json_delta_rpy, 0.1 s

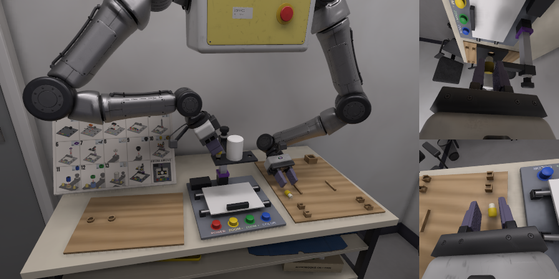R -19 -197 65, -88 -8 -48, -9 100 0, 36. L -24 87 237, 0 -49 -87, 100 -2 2, 20. Base. Camera -713 288 584, 88 -24 -41, -25 -97 1

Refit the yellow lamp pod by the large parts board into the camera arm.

{"right": {"position": {"x": 0.4, "y": 0.5, "z": -2.4}, "rotation": {"roll": 0.0, "pitch": -0.3, "yaw": -0.1}}, "left": {"position": {"x": 0.4, "y": -0.4, "z": -1.0}, "grip": 0.16}}
